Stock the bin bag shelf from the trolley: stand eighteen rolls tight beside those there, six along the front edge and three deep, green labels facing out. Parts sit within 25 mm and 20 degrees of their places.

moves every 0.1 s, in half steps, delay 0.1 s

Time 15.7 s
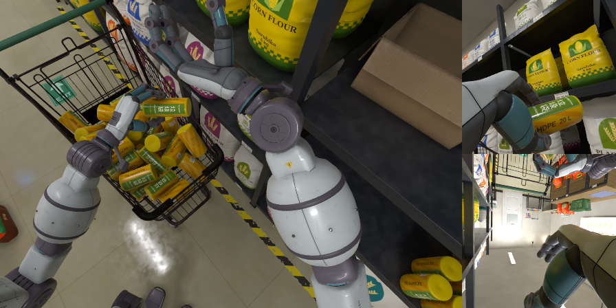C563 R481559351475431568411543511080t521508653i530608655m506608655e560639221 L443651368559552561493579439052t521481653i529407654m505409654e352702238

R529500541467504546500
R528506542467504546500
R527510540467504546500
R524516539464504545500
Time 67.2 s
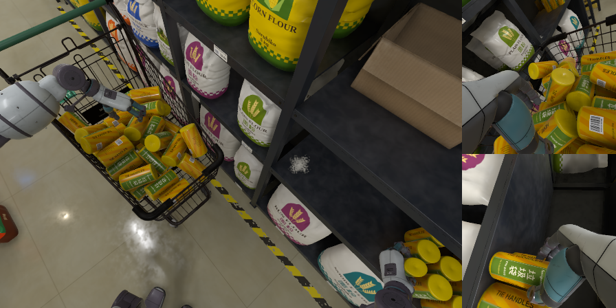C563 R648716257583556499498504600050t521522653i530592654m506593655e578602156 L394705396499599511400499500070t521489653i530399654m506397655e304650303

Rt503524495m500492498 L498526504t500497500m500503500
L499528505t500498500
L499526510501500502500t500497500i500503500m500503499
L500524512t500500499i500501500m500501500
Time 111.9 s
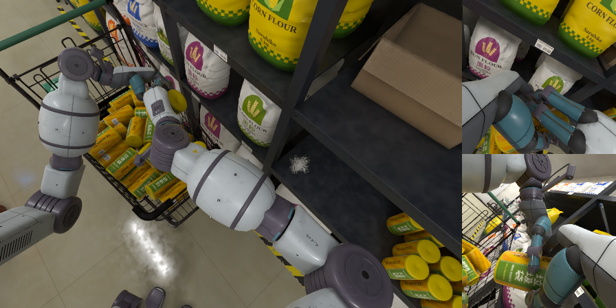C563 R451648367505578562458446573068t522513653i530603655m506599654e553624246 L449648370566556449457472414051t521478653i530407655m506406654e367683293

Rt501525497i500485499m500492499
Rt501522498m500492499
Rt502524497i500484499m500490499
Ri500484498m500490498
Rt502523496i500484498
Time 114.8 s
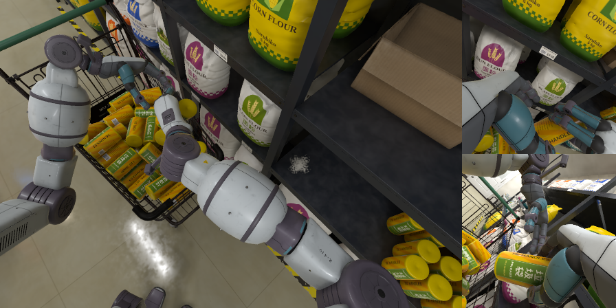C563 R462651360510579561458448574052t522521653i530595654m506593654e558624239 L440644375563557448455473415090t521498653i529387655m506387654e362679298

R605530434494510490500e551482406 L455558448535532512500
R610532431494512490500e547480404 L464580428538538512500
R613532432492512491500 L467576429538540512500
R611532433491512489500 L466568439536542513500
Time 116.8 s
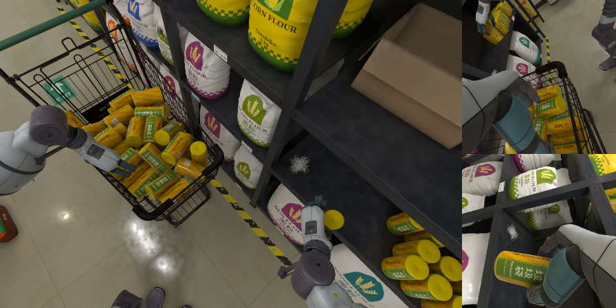C563 R581695286568571518487487598052t522522653i530595654m506593654e577603154 L396693335486594530413474542090t521498653i529387655m506387654e295667274

R600552433490518483500e498496489 L471502499517536513500
R594558431487518482500 L476502498513528511500
R593560437489520481500 L481500500510520508500
R595558457490518483500 L491498501505510504500
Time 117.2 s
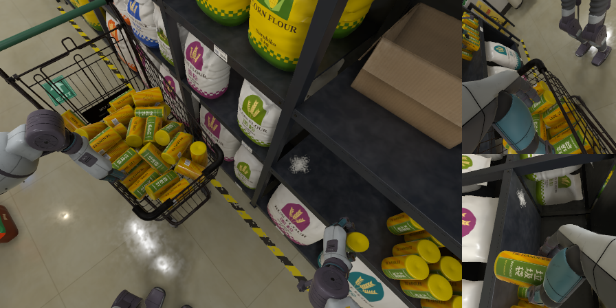C563 R600706272577564505498494600052t522522653i530595654m506593654e577603152 L391693335487589543425463555090t521498653i529387655m506387654e290662276

R604550486491516485500 L498500501501504502500
R609534525
R604522556e506526560
R593510565e505520562 L500500500
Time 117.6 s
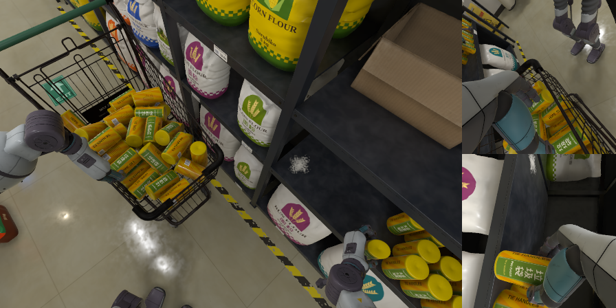C563 R623715272582557495507499600052t522522653i530595654m506593654e577609158 L391693336487589544428461557090t521498653i529387655m506387654e289660276

R579506557500500500500
R562504544t500521496i499489498m501493499
R543502532
R521498520
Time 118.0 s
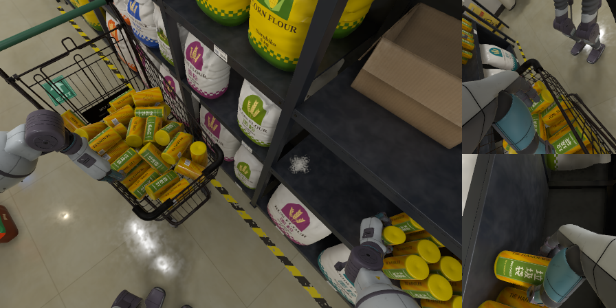C563 R639717282582557494508500600052t522522653i530595654m506593654e577614170 L391693336487589544428461557090t521498653i529387655m506387654e289660276

R505498509
hold
hold
hold
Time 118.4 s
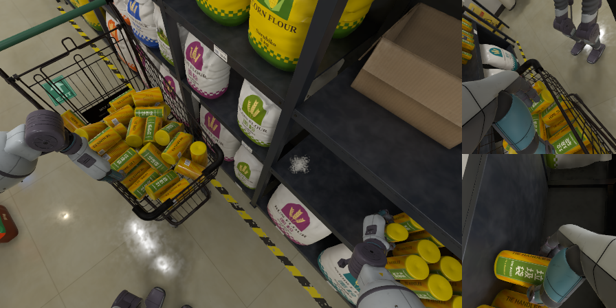C563 R641717284582557494507499600052t522522653i530595654m506593654e577615172 L391693336487589544428461557090t521498653i529387655m506387654e289660276

hold
R515502498497494499500 L496520509t500497500i500504500m500504500
R529504494496488500500 L493542519t500493500i500507500m500507500
R540506492496486500500 L490562527t500490500i500510500m500510500e503514486
R539506495496488500500 L489570532t500489500i500510500m500511500e508518486
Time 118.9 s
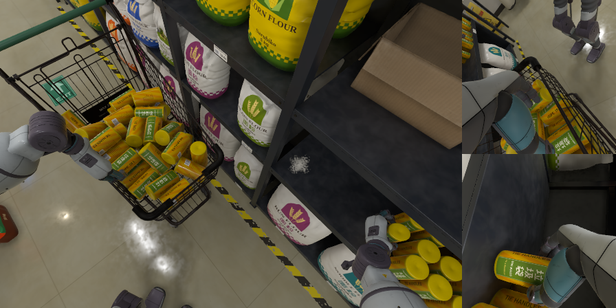C563 R644718284582557497503501600052t522522653i530595654m506593654e577615172 L390697338487589544428461557084t522495653i529390655m506390654e289661275

R533510496 L487578533t500490500i500505500m500505500e508518486
R521510499 L487576536t500497500i500505500m500505500e510514489
R509510499 L487578536t500498500e514516492
L489576537i500502500m500501500
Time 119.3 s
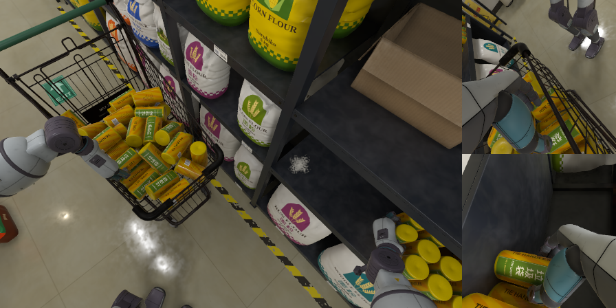C563 R651720283582557500498503600052t521522653i529595654m506593654e577616173 L387715346487589544428461557063t522484653i529400655m506400655e292665273

L494572536t500491499i500506499m500503499
L497562537t500499500i500501500m500501500
L500548531t500496500i500503500m500502500
L499532522t500503500i501498500m500499500
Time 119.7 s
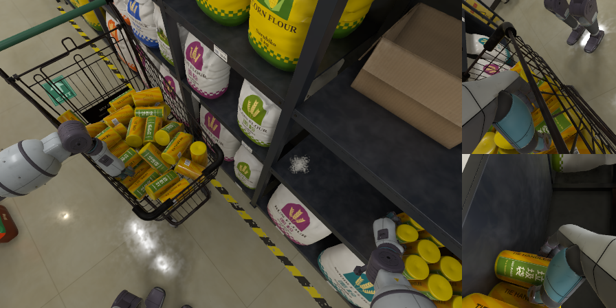C563 R651720283582557500498503600052t521522653i529595654m506593654e577616173 L386728353487589544428461557055t522479653i529404654m506403654e295668273

L499516510501500502500m500499500
Li500498500
hold
hold
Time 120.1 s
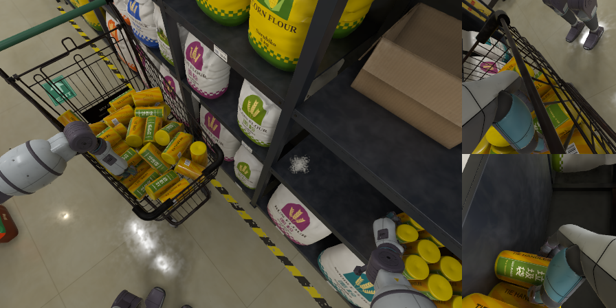C563 R651720283582557500498503600052t521522653i529595654m506593654e577616173 L385733356486589544428460557059t522482653i530402654m506402654e297669274

L501500502
hold
L501502502t500504500i500497500m500497500
L501504502t500507500i500493500m500493500
L499506503t500510500i500490500m500490500
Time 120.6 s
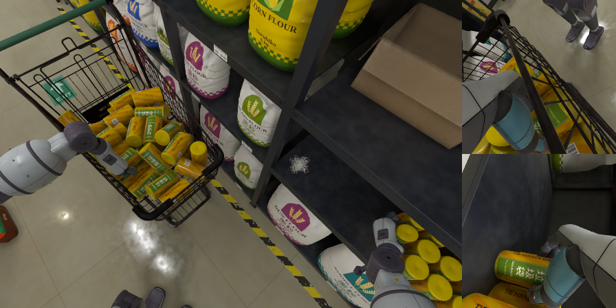C563 R651720283582557500498503600052t521522653i529595654m506593654e577616173 L385733356486589544428460557066t521485653i530399654m506399654e297669274

L498506504t500509500i500491500m500491500
L498508504
L498510504
L498510504
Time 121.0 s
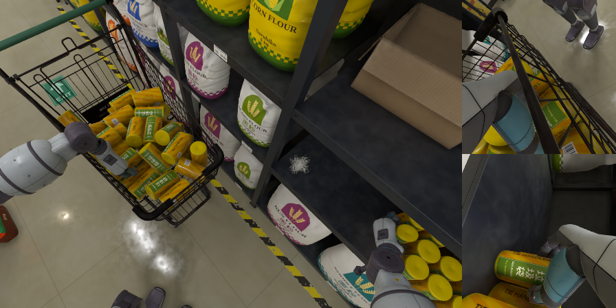C563 R651720283582557500498503600052t521522653i529595654m506593654e577616173 L385735357486589544428461557082t521493653i530390654m506390654e297669274

L498510504
L498512504
L497512502
L497512502
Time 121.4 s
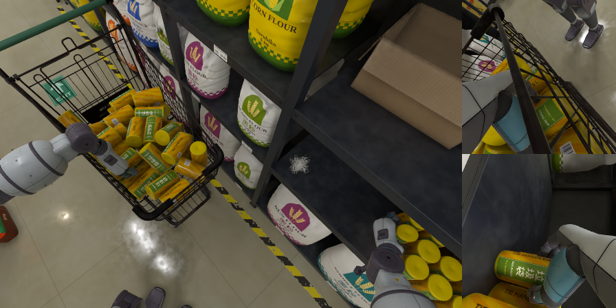C563 R651720283582557500498503600052t521522653i529595654m506593654e577616173 L384737357486589544428460557083t521494653i530390654m506390654e298670274

L496512505
L496514505499500498500
R502504499498500501500
L498510504
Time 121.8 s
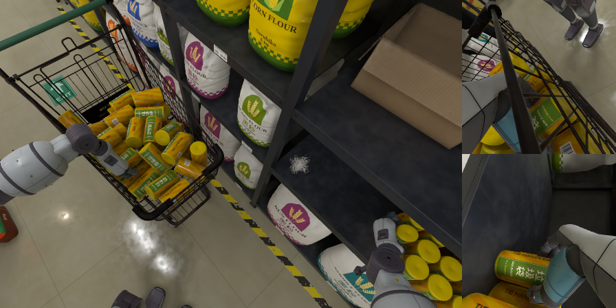C563 R651720283582557501498502600051t521522653i529595654m506593654e577616173 L383738358486589544428461557083t521494653i529390654m506390654e298670273

Lt501499500
hold
Lt501499501i501500501
hold
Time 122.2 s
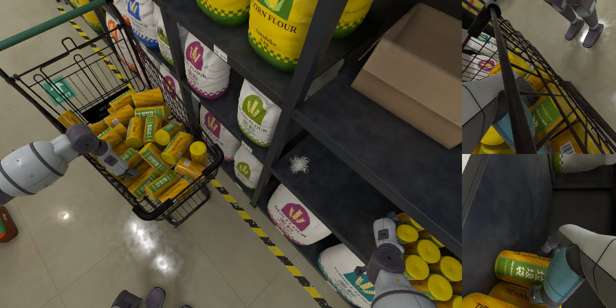C563 R651720283582557501497503600051t521522653i529595654m506593654e577616173 L383739358487589544428461557083t521494653i529390654m506390654e298670273

hold
Lt501500500i501500500
hold
hold
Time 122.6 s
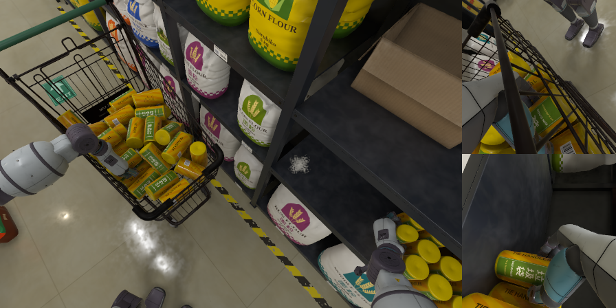C563 R651720283582557501497503600051t521522653i529595654m506593654e577616173 L383739358487589544428461557082t521493654i530391655m506390654e298670273

hold
Rt503520496i500490499
hold
Lt501501500
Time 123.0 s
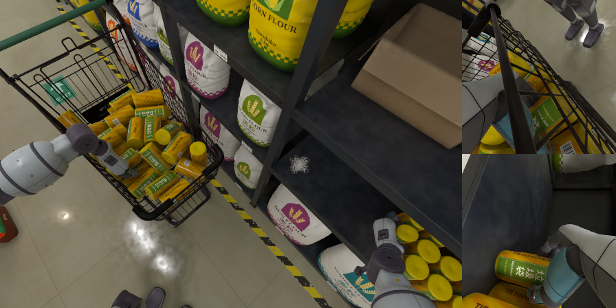C563 R651720283582557501497503600051t521522653i529595654m506593654e577616173 L383739358487589544428461557082t521493653i530391655m506390654e298670273

Li501499499
hold
Lt501501500
R501502502500500500500
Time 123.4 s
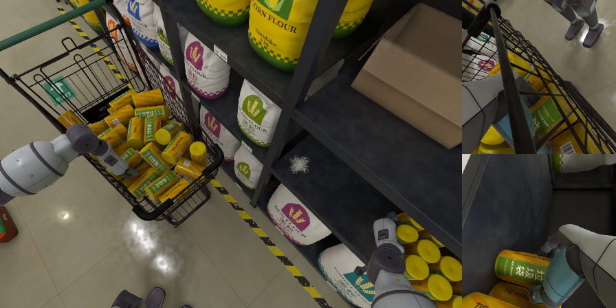C563 R651720283582557500497503600052t522522653i529595654m506593654e577616173 L383739358487589544428461557082t522493653i530390654m506390654e298670273

hold
R500502500 Li500499501
hold
hold
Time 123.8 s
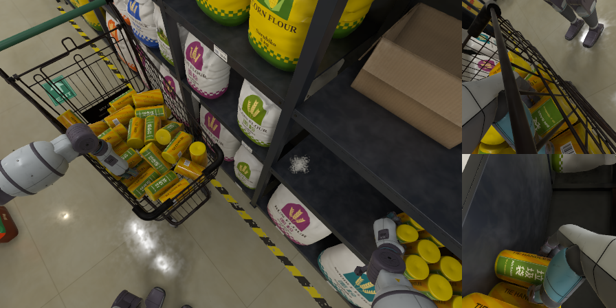C563 R651720283582557501497503600052t522522653i529596654m506593654e577616173 L383739358487589544428461557083t522494653i530391654m506390654e298670273

hold
R500500500
Li500498500
hold
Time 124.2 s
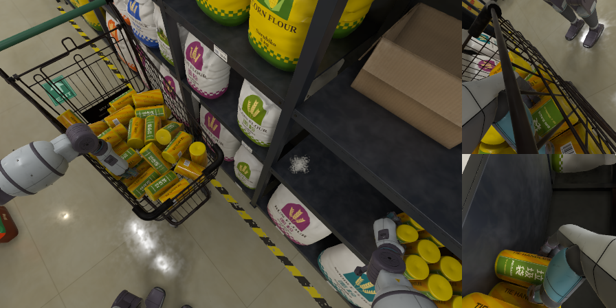C563 R651720283582557501497503600052t522523653i529596654m506594654e577616173 L384739358487589544428461557083t522494653i530391655m506390654e298670273

Rt500520497m500492498 Lt500501499
hold
Rt500510499i500494500m500496499 Lt500497500i500502500m500504500
Rt501500500i500500501m501500500 Lt500493500i500504499m500505500
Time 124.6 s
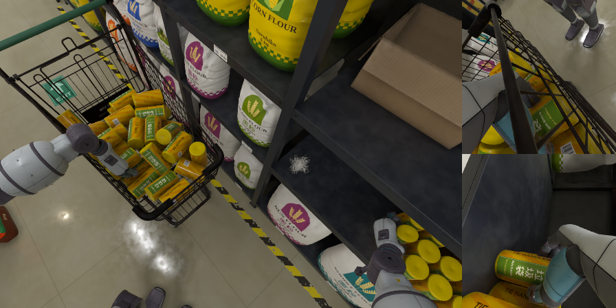C563 R651720283582557501497503600052t522522653i529596654m506594654e577616172 L383739358487589544428461557083t521494653i529390655m506391654e298670273

Rt501500500i500501500m500501500 Li500504500m500505500
Rt500500499 Lt500494500i501505500m500505500
Rt500500499i500501500m500501500 Lt500499500i501506500m500505500
Ri500501500m500501500 Lm500505500
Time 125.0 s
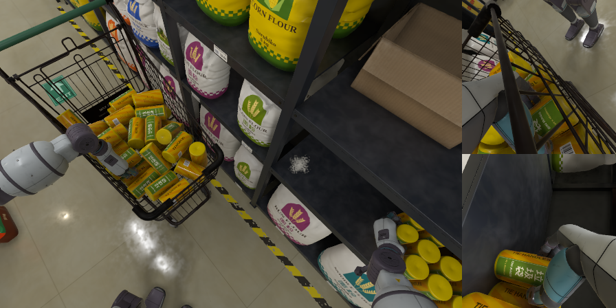C563 R651720283582557501497503600057t522519653i529598655m506596655e577616173 L383739358487589544428461557073t521489653i529394655m506397654e298670273

Rt500497500i500504500m500505500 Li500505500m500505500
Rt500493501i500509500m500510500 Li500505500m500499500
Rt499488501i500512500m500513500 Li500505500m500499500
Rt499487501i500508500m500508500 Lt501490500m500503500
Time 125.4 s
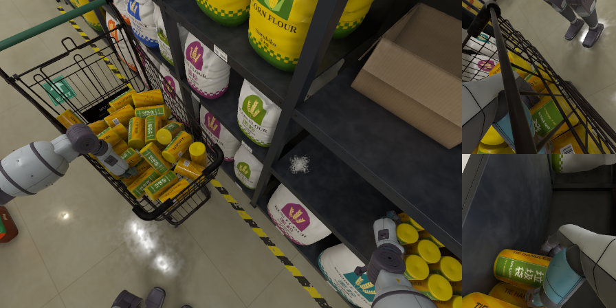C563 R651720283582557501497503600073t522512653i529607655m506605655e577616173 L383739358486589544428461557069t521489653i530400654m506399654e298670273

Rt499489500i501502500 Lt501481499i500509499m500507499
Ri501498500 Lt502473498i499514499m500509499
Li499515498
Rt499499499i500499500 Lt503475497i500517498m500511498
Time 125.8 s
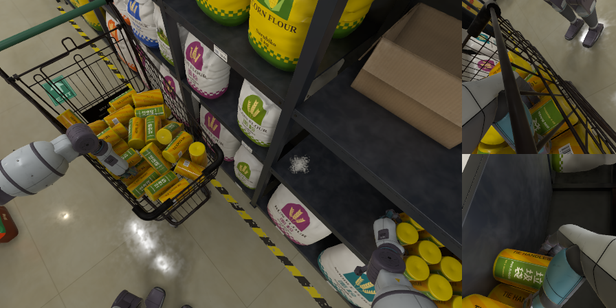C563 R651720283582557500497503600085t521503653i530609655m506608655e577616173 L383739358486589544428461557063t520485653i530401654m505400654e298670273

Rt499501500 Lt503477497
Rt499502500
Rt500503500
Rt500503500
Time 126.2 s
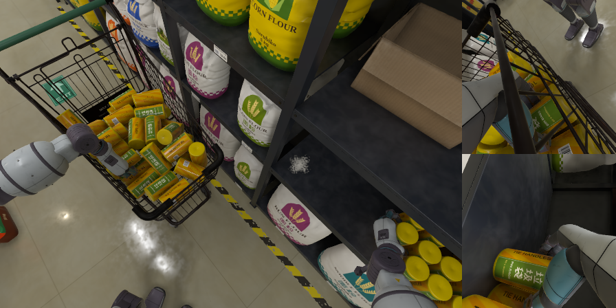C563 R651720283582557500497503600084t521504653i530608655m506609655e577616172 L383739358487589544428461557057t521481653i530405654m505403654e298670273

R501502502t500503500
Rt500502500
Rt500503500
Rt500502500 Lt502477496i499516497m501511498
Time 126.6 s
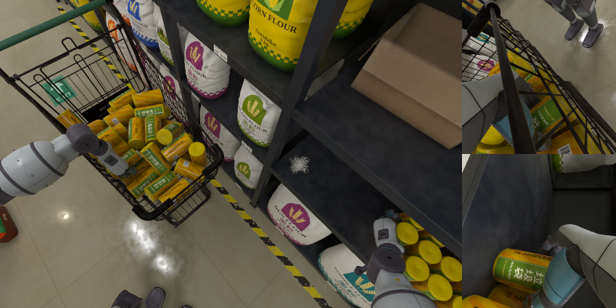C563 R651720283582557501497503600082t521506653i530608655m506609655e577616173 L383739358486589544428461557054t521480653i530406654m505404654e298670273

R500502500t500501500
hold
R498500501
R484492500 L500500500
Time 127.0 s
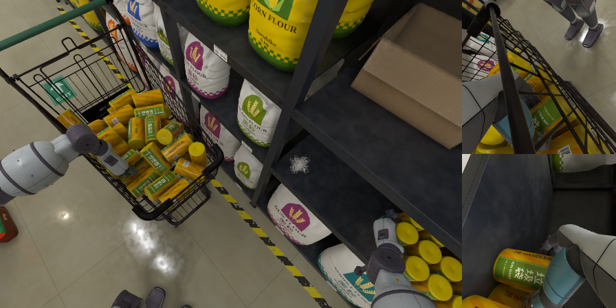C563 R651720283582557501497503600080t521508653i530608655m506608655e577616173 L383739358486589544428461557052t521479653i530407654m506406654e298670273

R466484497 L500498500
R440472494
R417466490
R398468470
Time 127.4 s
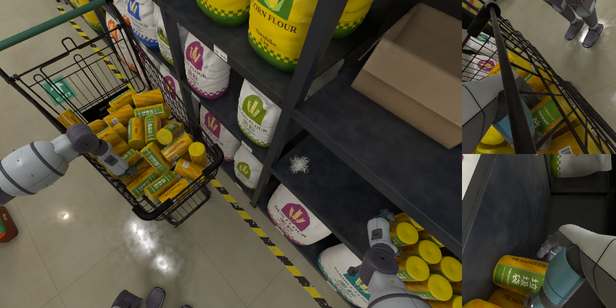C563 R639715282582557501497503600080t521508653i530608655m506608655e578612167 L383739358487589544428461557052t521479653i530407654m506406654e298670273

R387474456 L501498497
R382474459501500502500
R381470476500498504500e498472466 L500500500
R386460513501498509500e503478489
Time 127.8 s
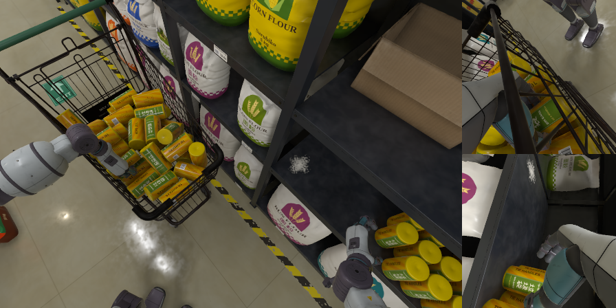C563 R618709275582558501497502600080t521508653i530608655m506608655e577607157 L383739358487589544428461557052t521479653i530407654m506406654e298670273

R391452545503498512500e504490511
R392452561503498517500
R396446563503496517500
R395448561502496515500
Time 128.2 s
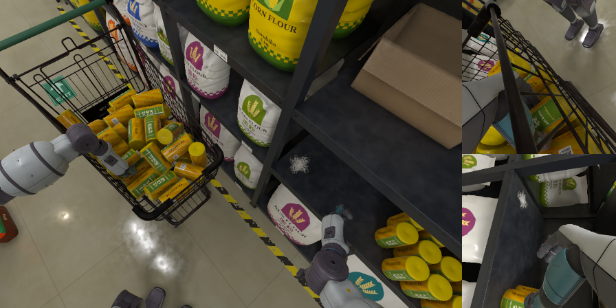C563 R591698285575566505494499600080t521508653i530608655m506609655e578604159 L383739358487589544428461557052t521479653i530407654m506406654e298670273

R393448560502498515500 L499496498
R395446561505498516500e506506548 L501480495
R396446560505496516500e506504552 L505456492
R396446560504496514500e504508561 L509426492
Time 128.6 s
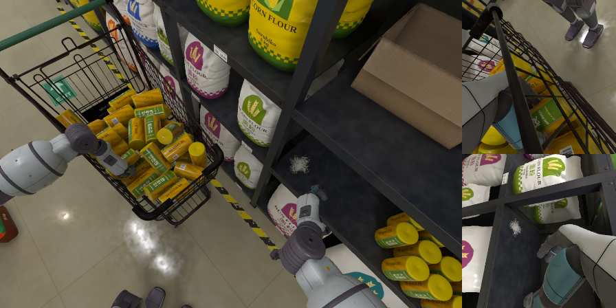C563 R571688296568573508492496600080t521508653i530608655m506608655e579606166 L384736357487589544428461557052t522479653i530407654m506406654e297669273

R393448560502496515500e502512569 L514406496
R395444561502496515500e500512573 L527386518
R396450560502498515500e498512578 L542390531502500499500
R396450560505498516500e496512582 L555424509519502493500
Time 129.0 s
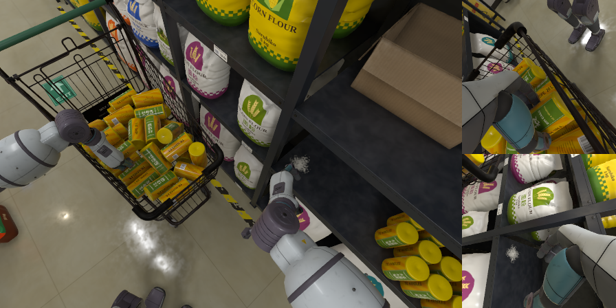C563 R548677308559580511490494599080t521508653i530608655m506608655e579608180 L388715358487588545428460557052t522479653i530407654m506406654e296665278

R396448560505496516500e492510587 L564468471536506485500
R392448558502496515500e488512592 L564494447547508481500
R392438558504496514500e482506595 L563490450555510479500t500477496i500514498m500508498
R395446559504496514500e479506597 L561488458556512480500
